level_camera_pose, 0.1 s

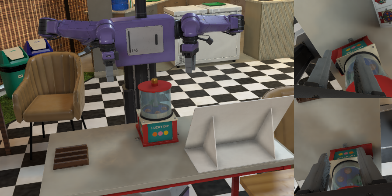R -190 448 1439, 0 100 -1, -18 0 98, 48. L 178 449 1507, 0 100 -1, -43 -1 -90, 40. Base. Camera 770, -2 36 93, 100 5 0
R452612610500600499482500598048 L544612627500600499457499410040 B500500500

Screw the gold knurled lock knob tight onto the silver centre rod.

L551612628500600501467501405040
